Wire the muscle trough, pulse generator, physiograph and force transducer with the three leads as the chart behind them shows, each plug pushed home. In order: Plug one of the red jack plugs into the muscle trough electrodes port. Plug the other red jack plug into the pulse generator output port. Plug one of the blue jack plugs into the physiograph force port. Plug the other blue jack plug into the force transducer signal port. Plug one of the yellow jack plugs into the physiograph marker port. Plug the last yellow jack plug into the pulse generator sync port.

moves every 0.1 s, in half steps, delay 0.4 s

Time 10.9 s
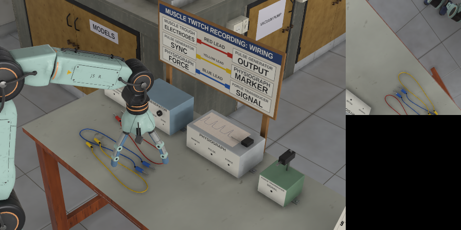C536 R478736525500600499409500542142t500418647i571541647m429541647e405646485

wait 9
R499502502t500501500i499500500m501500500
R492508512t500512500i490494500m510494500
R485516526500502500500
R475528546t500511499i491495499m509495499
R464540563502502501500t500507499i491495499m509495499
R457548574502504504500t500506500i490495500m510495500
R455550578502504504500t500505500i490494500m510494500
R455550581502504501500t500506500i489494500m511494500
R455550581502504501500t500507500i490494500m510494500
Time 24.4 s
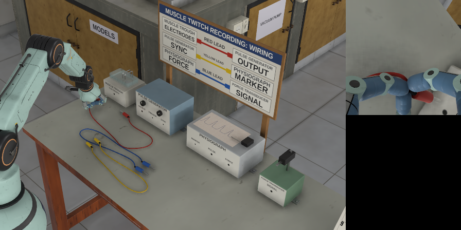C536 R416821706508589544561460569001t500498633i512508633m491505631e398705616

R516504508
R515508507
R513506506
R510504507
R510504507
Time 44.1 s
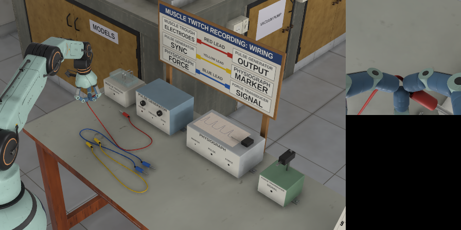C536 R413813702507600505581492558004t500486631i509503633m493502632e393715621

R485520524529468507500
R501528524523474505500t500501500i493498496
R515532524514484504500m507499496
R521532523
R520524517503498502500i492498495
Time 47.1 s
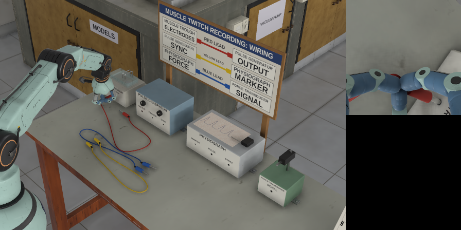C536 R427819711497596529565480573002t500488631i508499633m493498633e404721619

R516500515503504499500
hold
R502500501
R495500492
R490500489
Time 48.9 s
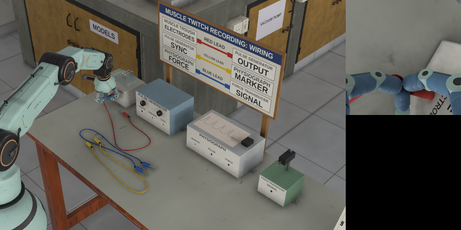C536 R429819712500596529570479568006t500487631i510505633m491504633e404723619

R499496497
R495478490
R488458478t500501500
R470442462498496499500t500502500
R463438450497488498500
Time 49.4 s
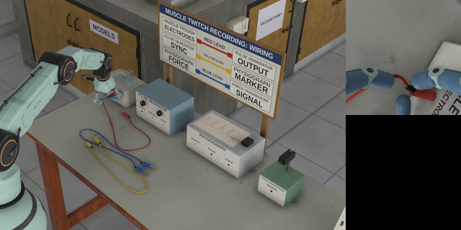C536 R429819712500596529570479568024t500479633i517510633m483510632e404721619

R488456452492468495500
R522480459487446491500
R542498468485436490500
R545502474488436490500
R545502474490438486500
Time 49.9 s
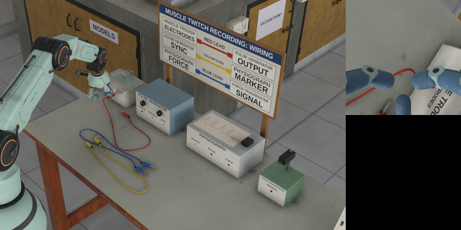C536 R423806703499596528564479574023t500480633i517510633m483510632e402701613

R546500473492436483500
R548502474494436484500
R547504475496436483500
R547504475498438482500
R545500474499440483500
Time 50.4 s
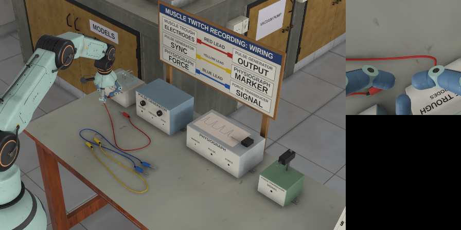C536 R433805695496598517516484597023t500481633i517510633m483510632e407703612

R543500478501444484500
R539500480503450485500
R525502487504464491500
R513502491500480496500
R507500497
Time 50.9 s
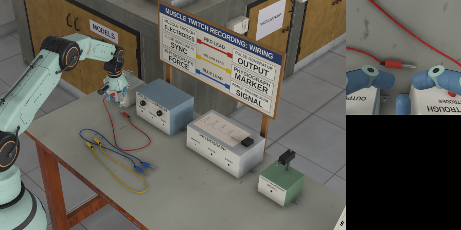C536 R446805688503599514456489589023t500481633i517510633m483510632e411702609

hold
hold
hold
R503522502503498499500
R507546504
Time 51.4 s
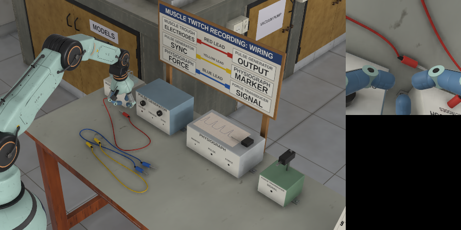C536 R452806685506598516431492572023t500481633i517510633m483510632e414701607

R511564505500496500500
R513568506500496500500
R510564507502498501500
R508554505
R505540503
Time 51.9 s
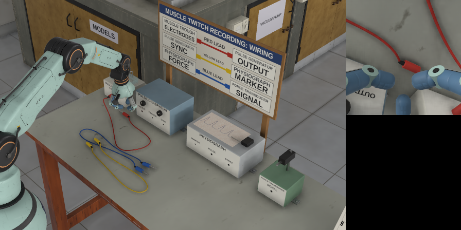C536 R454814685506598517430492571023t500481633i517510633m483510632e415707609

R503526502
R502512501
R500504500
hold
hold
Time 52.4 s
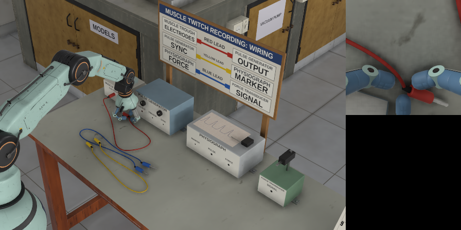C536 R456827687505598518429491570022t500481632i517510632m483510632e418718611

R499504502t500504500i496498500m504498500
R498504503
Rm504498500
Rt500503501i496498501m504498500
Rt500503501i501500501m499500500
Rt500504501m499500500
Rt500504500
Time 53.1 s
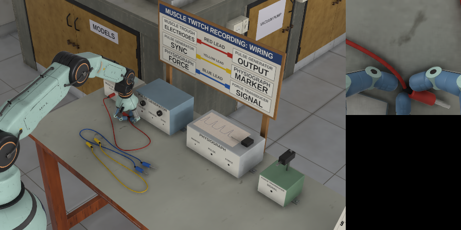C536 R456827687505598518429491570015t500485632i513508632m486508632e418719611

Rt500504500
Rt500504500
Rt500504500
Rt500504500
Rt500505500
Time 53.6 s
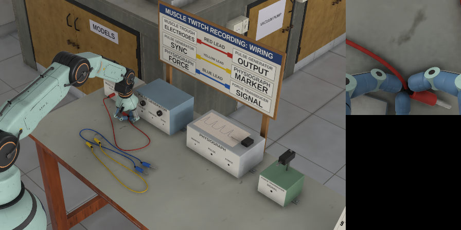C536 R456827687505598518429491570011t500490632i513507632m486508633e418719612

Rt500505500
R498500499t500505500
R497492498t500502498i497498499m504498498
R497480498t500504496i494495497m507496496
R496460495t500504496i492495496m508496496
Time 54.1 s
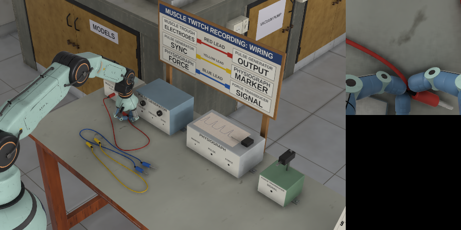C536 R456828687505598518429491570008t500496633i513508632m486508633e418719612

R494444494t500503498i496497498m504498499
R493444493t500502499m502500500
R494456494
R497476498t500503498m502499499
hold
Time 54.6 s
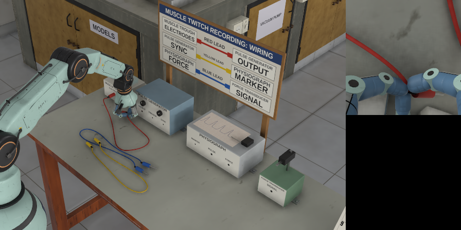C536 R455819686505598518429491570002t500498633i511507632m490505631e417711610

hold
R500500500i496497498
R499498497499502502500
R492496490498514506500
R483494482500528512500t500504497m503498498
